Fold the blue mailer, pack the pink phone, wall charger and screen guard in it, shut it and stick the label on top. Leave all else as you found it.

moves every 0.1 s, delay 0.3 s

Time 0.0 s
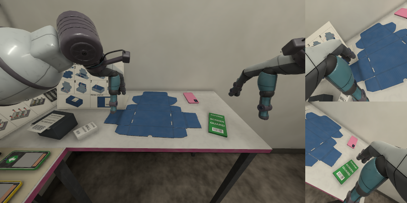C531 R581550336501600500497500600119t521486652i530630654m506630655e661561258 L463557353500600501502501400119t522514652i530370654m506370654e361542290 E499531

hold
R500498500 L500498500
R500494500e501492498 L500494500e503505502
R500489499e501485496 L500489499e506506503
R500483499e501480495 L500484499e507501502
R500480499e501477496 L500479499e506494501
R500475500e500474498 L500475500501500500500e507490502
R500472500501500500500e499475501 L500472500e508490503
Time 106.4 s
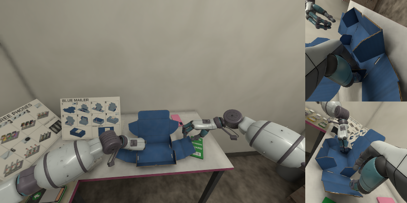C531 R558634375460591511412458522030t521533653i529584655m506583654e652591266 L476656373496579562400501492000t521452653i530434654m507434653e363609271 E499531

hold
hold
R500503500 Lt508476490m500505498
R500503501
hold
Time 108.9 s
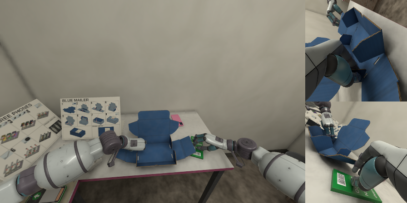C531 R572656375448579532432439541014t521541653i530575654m506575655e653605246 L476656373496579562400501492000t521451652i527433654m506434654e363609271 E499531

R500500501
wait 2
R488499500t500496500i500504500m500504500
R477498499499500499500t500498500i500502500m500502500
R471496499500500500500t500495500i500505500m500505500
R474494498502500503500t500498500i500502501m500502500e495506502
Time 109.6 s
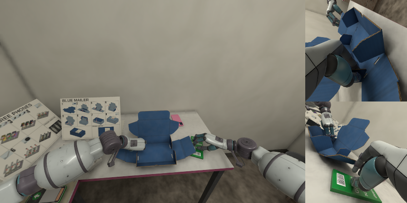C531 R572656375448579532432439541014t521541653i530575654m506575655e653605247 L476656373496579562400501492000t522451652i530433654m506434654e363609271 E499531

R474493497504500508500t500495500i500506501m500505500
R476492498506500511500t500498500i500503501m500501500
R475493497507500511500t500496500i500506500m500504500e478536488
R475492498506500509500t500493500i500509499m500506500e476536489
R473493498504500507500t500490500i500513499m500510500
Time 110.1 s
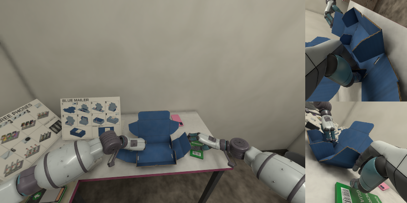C531 R559653374443575534436433539026t521535653i530582655m506581655e648612247 L476656373496579562400501492000t522451652i530433654m506434654e363609271 E499531

R472494499503500505500t500489500i500516499m500511500
R472495499t500489500i500518499m500511500 L499508500
R474497499t501492500i500516499m500508500 L499512499
R483499499 L499514499
R493501500i501505500 L499515500
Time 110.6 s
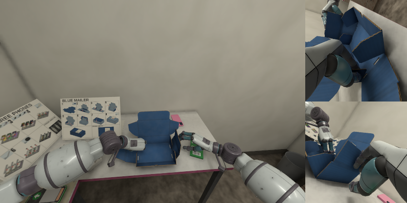C531 R545648373434564540446423533050t521524653i530596654m506593655e639624244 L476656373496579562400501492000t522451652i530433654m506434654e363609271 E499531

Rt500499500i501501501
Ri501499501 L499513500t502477491i499516493m500507497
Ri501497501
Ri501495501
Ri501494501
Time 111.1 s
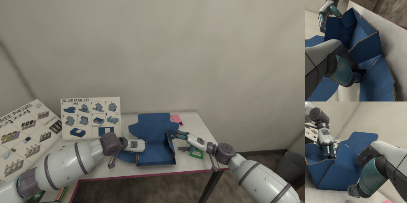C531 R539648373434563540446423533065t522517653i530608653m506599655e638625245 L476658373496578562400501492000t522451652i530433654m506434653e363610271 E499531

Ri501493501
Ri501492501
Ri500493500
Ri500493500e492510496
R499502502e483519493
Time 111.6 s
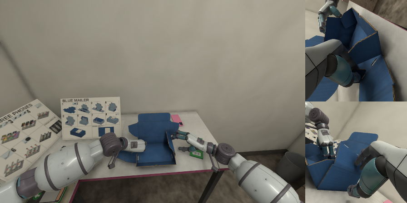C531 R539647373433563540446422533064t521517653i530604655m506599655e638625245 L476658373496578562400501492000t520451652i528433654m506434653e363610271 E499531

Ri500496500e478524491
R499501502e477523492
Re475524492
Re472524492
R499502502i501499500e469524493
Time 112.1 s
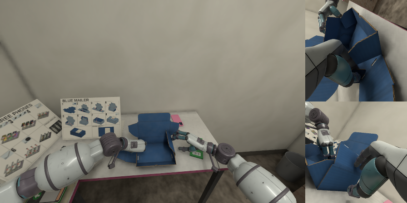C531 R539647373433563540446422533061t521517653i530598655m506599655e630634241 L476658373496578562400501492000t520451652i528433654m506434654e363610271 E499531

Re475519495
Ri501501500
Ri501501499
hold
Ri500501500
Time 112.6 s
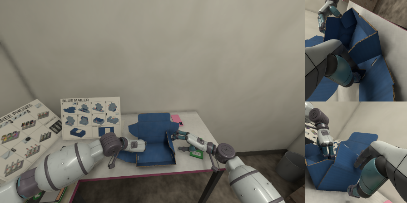C531 R539647373433563540446422533060t521517653i530596655m506599655e618644238 L476658373496578562400501492000t520451652i528433654m506434654e363610271 E499531

Ri500501500
R499501499498503498500t500497500i500505500m500503500
R499501495496508496500t500493500i500509500m500507500
R498500492494513495500t500491500i500513500m500508500
R498499490493514494500i500513500m500506500
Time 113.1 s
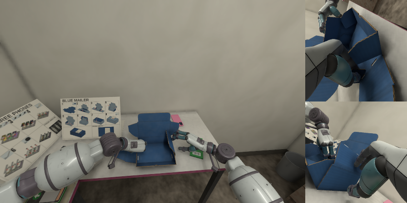C531 R539647373434563540446422533061t521517653i530598654m506599655e619644237 L476658373496578562400501492000t520451652i528433654m506434654e363610271 E499531

R498498490493514494500t500501500i501506500m500499500
R497499490494512495500t500499500i501505500m500501500
R496499490495511497500t500496500i501506500m500505500e505497487
R496499488495512497500t500491500i501509500m500509500e475525475
R496500487495514496500t500489500i501512500m500511500e453541467
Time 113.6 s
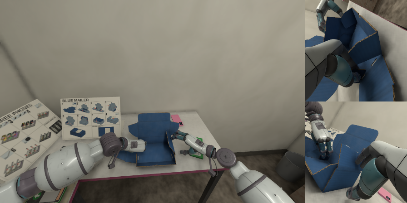C531 R539647368449573545449432553078t521510653i530611654m506606655e634632232 L476658373496578562400501492000t520451652i528433654m506434654e363610271 E499531

R497501487494516495500t500490500i501512499m500509500e443543467
R498500488494515495500
R500501492496511497500e473517484
Ri501500500e506497497
R502502501i501497501e526484506
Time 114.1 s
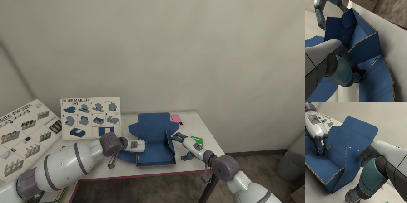C531 R538647362464580548460440569104t521497653i530625654m505619655e614648218 L476658373496578562400501492000t520451652i528433654m506434654e363610271 E499531

Ri501496501e530480510
Ri500495501e530480510
Ri500495501e528480511
Ri500495501e526480511
Ri500495501e525479511
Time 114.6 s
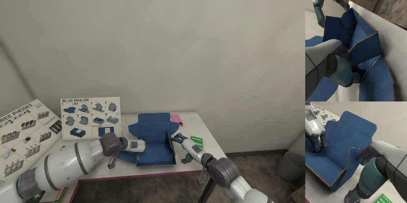C531 R539647360469582549464443573106t521496653i531625654m505620655e623643219 L476658373496578562400501492000t520451652i528433654m506434654e363610271 E499531

Re523479511
Re522480512
Ri500498500e521480512
R500502501e519480512
R498501499500503499500t500497500i500503500m500504500e505495502
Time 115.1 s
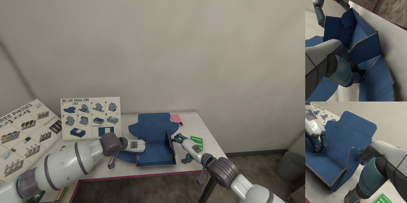C531 R539647360469582549464443573104t521496653i530620655m505620655e632635224 L476658373496578562400501492000t520451652i528433654m506434654e363610271 E499531

R496503493499509499500t500493499i500507500m500508499
R493503488499514500500t500493499i500510499m500508500
R492503488499517500500i501508498
R491502490500517499500
R491502493500517499500
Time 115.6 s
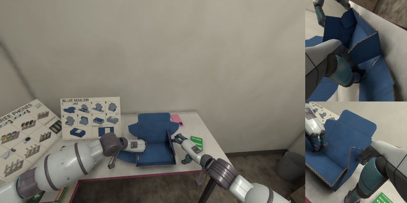C531 R538647359472582550467443575110t521493653i529622655m505623655e635632225 L476658373496578562400501492000t520451652i528433654m506434654e363610270 E499531

R491502496501518499500
R490502498501518499500i500499501
R489502500501517499500i500498501
R489502500501517499500
R492502500501514499500
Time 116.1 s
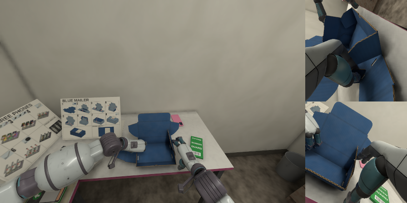C531 R534648354489582556493443582119t521488652i530630653m505629655e598656208 L476658373496578562400501492000t520451652i528433654m506434654e363610271 E499531

hold
R499502501
hold
Ri500499500
hold
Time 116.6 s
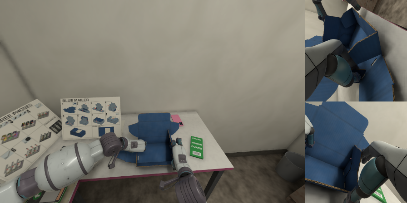C531 R531648353501581559510441580119t521488652i530629654m505629655e576662204 L476658373496578562400501492000t520451652i528433654m506434654e364610271 E499531

hold
hold
R500502502
Re502500502
hold
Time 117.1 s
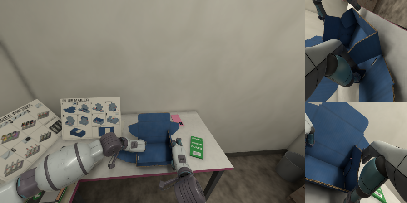C531 R531649353502581559510441580119t521488652i530628654m505629655e576662204 L476658373496578562400501492000t520451652i528433654m506434654e363610271 E499531

hold
R498497505497503498500t500505501i500495502m500499500e501501515
R497494509495506497500t500508501i500492501m500495500e502502530
R498492513493505497500t500508501m500492500e500502536
R499495513492502499500t500500501m500490500e497501533
R499495513492501501500i500497500m500489500e495501530
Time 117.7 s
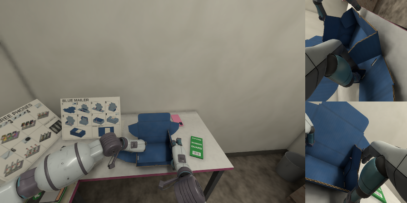C531 R531648354503582558510442581118t521489652i530627654m505628655e576662206 L476658373496578562400501492000t520451652i528433654m506434654e363610271 E499531

R499496513493501501500i500496500m500495500e495500527
R498496513496502501500i500496500m500496500e496500523
R498497511498503500500t501501500i500496500e499499519
R498500507i500501500m501500500e500500511
Rt501515503i500493501m500496500e500500505
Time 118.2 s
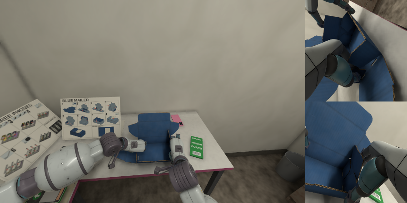C531 R530645360507588547514453587105t520491653i529617655m505615655e574663224 L476658373496578562400501492000t520451652i528433654m506434654e363610271 E499531

Rt502530504i500484501m500491499
Rt502540503i500476500m500488499
Rt502533501
Rt502524496i500484498m500491499
Rt502514496m500492499
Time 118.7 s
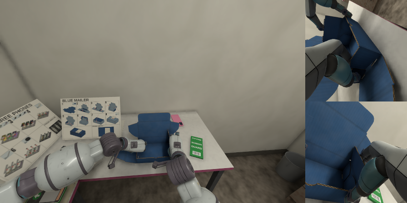C531 R530644362508589545516454587089t521501655i529610656m506610654e574663227 L476658373496578562400501492000t520451652i528433654m506434654e363610271 E499531

Rt502505497i501493499m500495500
Rt502515495i501480497m500480499
Rt502512497i501482498m500483500
R497502503499494501500t501503499i501492500m500495501
R496502505499488501500t501485501i501513501m500520502
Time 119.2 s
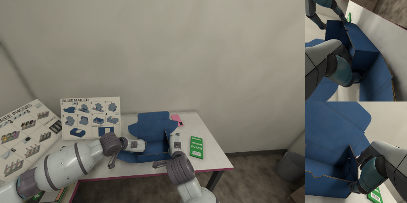C531 R530644362509589546516454587049t521526654i529595655m506596653e574663227 L476658373496578562400501492000t520451652i528433654m506435654e363610271 E499531

R495502506499484500500t501474501i501525500m500526502
R494503506499483500500t501500500i501500499m500501500
R495503505498483500500t500506499i501492498m500494499
R495503503498484501500t500508499i502489499m500495499
R495503500498484501500t500498499i502497499m500506499
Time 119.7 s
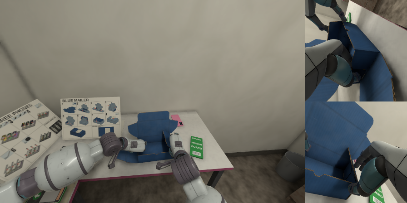C531 R529644363503589546505454589063t521517654i529600656m506599655e582661228 L476658373496578562400501492000t520451652i528433654m506435653e363610271 E499531

R494503500498484500500t501500500i502497500m500504500e540481512
R494504501496485499500t501496500i501501500m500505500
R494505502493486498500t502494500i501505500m500506500
R495506503491486498500t501489500i501510500m500509500 L499512501
R495506503491487497500t501498500i501503500m500501500
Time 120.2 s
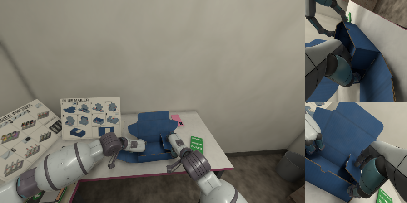C531 R526644363491590543481456588062t520516653i530598654m506599654e601654234 L476658373496578562400501492000t520451652i528433654m506435654e363610271 E499531

R496506503490489497500t500499500i500504500m500501500
R496506503489491496500t500499500i500505500m500503500
R498505503492494497500t500496500i499507500m500506500
R499504502i499504500m501507501
Rm501506501
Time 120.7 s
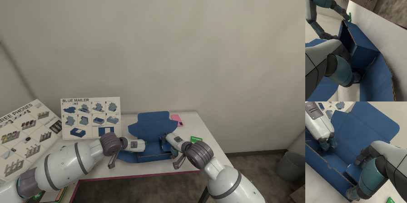C531 R523647363487595527458470586075t522509653i531605654m505605654e614643249 L476658373496578562400501492000t520451652i528433654m506435654e363610271 E499531

hold
R501503502499500501500t500499500m500504501
R503503502498496504500t500496500i500504500m500506500
R506504501497491508500m500506500
R508504502497488509500i500503500
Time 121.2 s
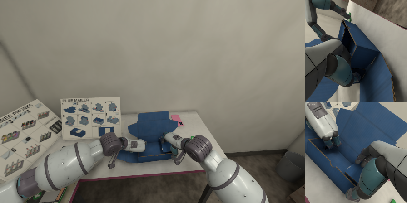C531 R523647363488597522454475585085t522506653i530611654m506612654e615642251 L476658373496578562400501492000t520451652i528433654m506435654e363610271 E499531

R509504502498487508500
R508504504499486505500m500500501
R508504505500485503500t500502500i500497500
R507503506500484502500t500505500i500494500m500494500
R507504507501484503500i500494500m500490500
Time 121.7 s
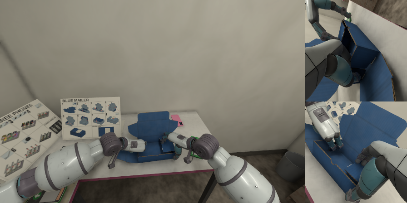C531 R525648362474595517443471577094t522502653i530614654m506619654e626634251 L476658373496578562400501492000t520451652i528433654m506435653e363610271 E499531

R505504508501485503500t500505500i500494500m500488500
R504504508502485504500t499505500m500489500
R503504509502485504500i500496500m500499500
R503504509502485504500t500516500i500489500m500497500
R502504509502485504500t502531496i500479498m500492499
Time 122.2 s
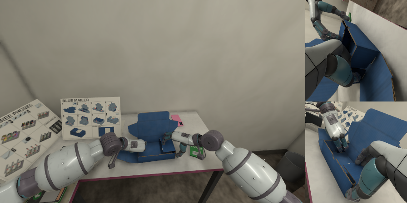C531 R528648365467593512427466560084t522507653i530608654m506614654e632627255 L476658373496578562400501492000t520451652i528433654m506435654e363610271 E499531

R500504509502485503500t503537494i500475497m500486499
R499504509503485503500t502528494i500483497
R497503509503485504500t502525495i500485498m500489499
R496503509503485504500t502518496m500492499
R495502508503486503500t501513498i500494500m500495500
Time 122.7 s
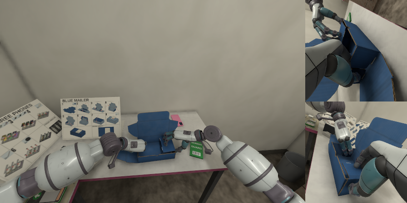C531 R529649368457590506416458534046t521527652i530587653m506601653e628627263 L476658373496578562400501492000t520451652i528433654m506435653e363610271 E499531

R495503506502491502500t500508499i499500500m500500501
Rt499503500i500504501m500503501
Rt498499500i500507501m500504501
hold
hold
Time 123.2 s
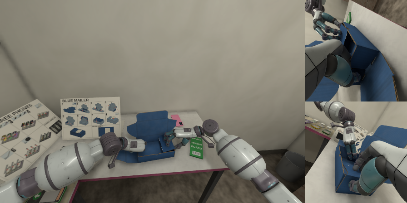C531 R529649371452588501413452514035t523530652i530580653m506592653e622628269 L476658373496578562400501492000t520451652i528432654m506436653e363610271 E499531

Rt500501500m500501500
Rt500503500i500499500
R496503503501499500500
R495504506502499499500
R494504507503499498500
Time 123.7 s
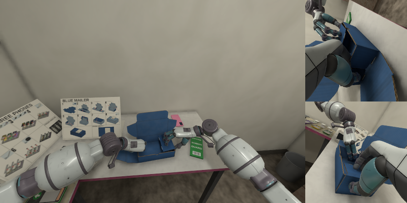C531 R529649371452588501413452514045t521526653i530587654m506596654e622628270 L476658373496578562400501492000t520451652i528432654m506436653e363610271 E499531

R494504507503498498500
R494504507503497498500
R495505507502494497500i500501500
R496505505501491495500
R496505504500488493500
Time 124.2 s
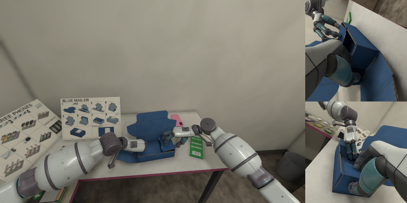C531 R527649373454589503412454509047t522524653i530586654m506596654e621627272 L476658374496578562400501492000t520451652i528432654m506436653e363610271 E499531

R496505503500488491500
R496505503501488490500i500499500
R497505503501489489500
R497505502501490488500t499505499i500497500m500499500
R497505501502494486500
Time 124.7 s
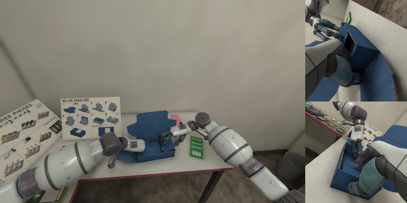C531 R527650374463593498407463492046t522525653i530588654m506596654e617624281 L476658373496578562400501492000t520451652i528432654m506436653e363610271 E499531

R497505501503498484500
R498505501503500484500t498504499m500499500
R498504501502500486500m500499500
R499504501501500491500t499503500i500499500
Ri500498500m500499500
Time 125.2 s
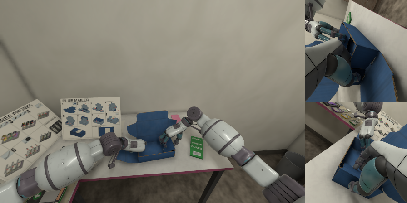C531 R526652374486599498403486481042t522528653i530586654m506595654e614618290 L476658373496578562400501492000t520451652i528432654m506436653e363610271 E499531

Rt500503500
Rm500499500
Rt500503500i500498500m500499500
R500506502501500499500
R501511503501500498500t500503500i500497500m500499500
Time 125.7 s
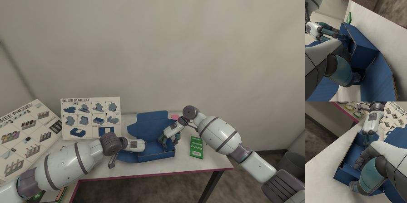C531 R526653374496600499402496481039t521530653i530585654m506594654e614615293 L476658373496578562400501492000t520451652i528432654m506436653e363610271 E499531

R500515504500500497500t500504499m500498500
R500516504500500497500
R499515504501500496500i500498500
R500515503501500496500t500504500i500497500m500499500
R500511503501500497500t500505500i500496500m500499500
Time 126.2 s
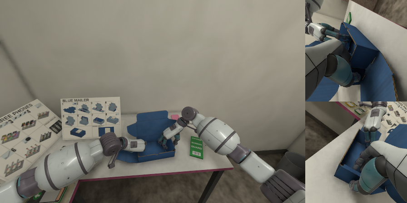C531 R527656375500600500402499481036t521531653i530583654m506592654e613615293 L476658373496578562400501492000t520451652i528432654m506436653e363610271 E499531

R502507502t500506499i500496499m500498500
R503503502t500507499i500495499m500497500
R504503502500500501500t500508499i500495499m500497500
R504503502499500503500t500508499i500494499m500497500
R504503502499500504500t500508498i500493498m500497499
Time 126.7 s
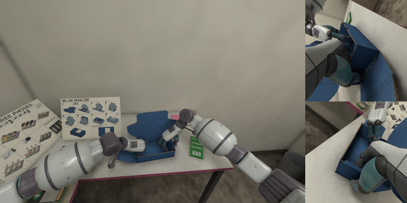C531 R527661376504600501402504481030t521535652i530581654m506590654e612616294 L476658373496578562400501492000t520451652i528432654m506436653e363610271 E499531

R503502502499500503500t500509498i500492498m500496499
Rt500509498i500492498
Rt500508498m500497500
Rt500509498i500494499m500497500
Rt500511497i500494499m500497500
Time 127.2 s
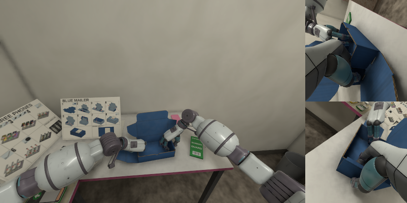C531 R529661376500600500402500481020t521540652i530576653m506585653e613616293 L476658373496578562400501492000t520451652i528432654m506436653e363610271 E499531

Rt501512497i500493499m500497500
Rt501513496i500493498m500497499
Rt501514496i499493498m500497500
Rt501515495i499493497m500497499
Rt501516495m500497500
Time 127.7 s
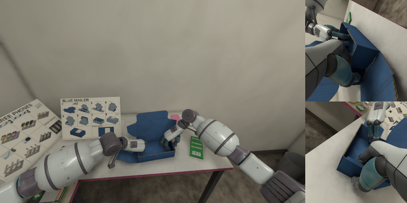C531 R529661376500600500402500481012t521543651i530570653m506581653e613616293 L476658373496578562400501492000t520451652i528432654m506436653e363610271 E499531

Rt501517494i500492497m500497499
Rt501518494
Rt502519494i500490497m500498500
Rt502520493
Rt502521493i500488496m500498500
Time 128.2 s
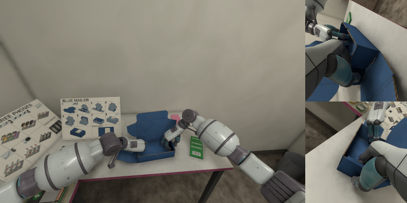C531 R529661376500600500402500481007t521545651i530569653m506575652e613616293 L476658373496578562400501492000t520451652i528432654m506436653e363610271 E499531

Rt502523492i500487495m500497499
hold
Rt502525490i499486494
hold
Rt502526490i499485494m500499500 Lt502487496i501510497m500503499
Rt502527489i499484493 Lt500499500i500501500m500501500
Rm500499499 Lt500501500i500499500m500499500
Rt503528488i499483492m500499499
Rt503530488i499480492m500496499 Lt501500499i500500499m500498499
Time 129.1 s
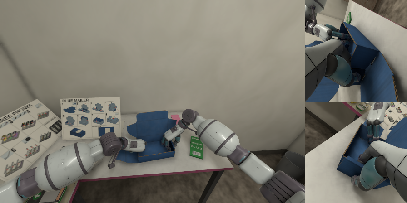C531 R529661377500600500402500482005t521545652i530569653m506572651e613616293 L476658373496578562400501492000t520451652i528431655m506435654e363610271 E499531

Rt503530487i499479491 Li500500499m500498500
Ri499478491 Lt501503499i499496499m500495500
Lt501508500i501491500m500490501
Lt501510500i502491500m500490501
Rt506524490i504480492m500497498 Lt501507501i502495501
